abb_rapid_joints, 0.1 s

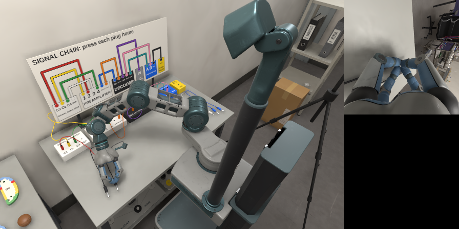R joints 11 -54 64 72 -64 50 -28, 335 369 36, -65 18 -73, -31 82 48, 5, tips 0 -15 154, 8 0 152, 0 9 152, -15 0 155. Torso joints 588. Base. Camera -173 575 965, 48 -54 -70, -71 -70 6
MoveAbsJ [11.3,-54.1,64.5,71.7,-63.9,49.9,-27.6], vmax, fine, tool0;
g_MoveTo 4.8;
Set_thumb [0.0,-15.1,154.3];
Set_index [8.4,0.0,151.8];
Set_middle [0.0,8.7,151.9];
Set_ring [-14.7,0.0,154.5];
Set_torso [588.0];
Set_base [0.0,0.0,0.0];

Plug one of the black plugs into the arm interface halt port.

MoveAbsJ [19.6,-61.2,57.2,77.1,-61.6,52.7,-29.6], vmax, fine, tool0;
g_MoveTo 0.0;
Set_thumb [0.0,-3.1,148.3];
Set_index [-4.6,0.0,143.8];
Set_middle [0.0,-4.3,143.9];
Set_ring [4.3,0.0,143.5];
